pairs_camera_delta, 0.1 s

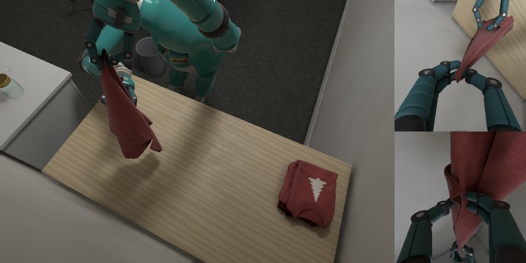R -253 -69 726, 10 82 -56, 96 6 26, 18, tips 0 -17 144, 12 17 145, -12 19 145. L -210 -156 513, -46 72 52, 84 15 53, 0, tips 0 6 143, 12 -7 145, -12 -6 145. Base. Camera 950, 1 -44 -90

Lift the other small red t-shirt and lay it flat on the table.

R: position x=-2 y=+1 z=-1 grip=-16 thumb thumb_x=+0 thumb_y=+9 thumb_z=-3 index index_x=+0 index_y=-7 index_z=-2 middle middle_x=+0 middle_y=-8 middle_z=-2 | L: position x=+0 y=+0 z=+0 thumb thumb_x=+0 thumb_y=-7 thumb_z=-3 index index_x=+0 index_y=+6 index_z=-2 middle middle_x=+0 middle_y=+6 middle_z=-3
